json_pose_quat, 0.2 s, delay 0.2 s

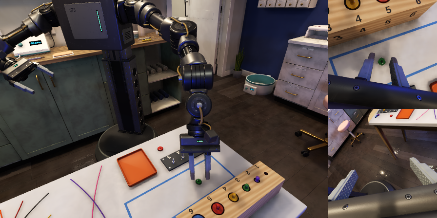R 466 -56 212, -9 84 -53, 97 -5 -25, 110. L 661 643 37, 47 11 -88, 23 -97 0, 32. Camera 1010 652 487, -81 -25 -53, -26 97 -6
{"right": {"position": [0.466, -0.056, 0.212], "rotation": [0.405, -0.675, -0.556, -0.266], "gripper": 0.110}, "left": {"position": [0.661, 0.643, 0.037], "rotation": [0.030, -0.962, -0.110, -0.248], "gripper": 0.032}}

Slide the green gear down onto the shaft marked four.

{"right": {"position": [0.466, -0.056, 0.213]}, "left": {"position": [0.661, 0.642, 0.031], "rotation": [0.029, -0.963, -0.106, -0.248]}}
